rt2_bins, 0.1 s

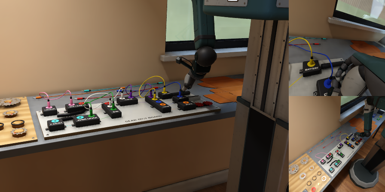R 52 -393 55, 34 -23 -91, -56 -83 0, 3, tips 19 34 105, 18 59 107, 7 44 71. Base. Camera 533 737 426, -25 -92 -31, -97 26 2

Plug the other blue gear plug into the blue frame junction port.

0 128 129 130 128 128 128 241 127 126 129 127 130 129 128 129 128 128 128 128
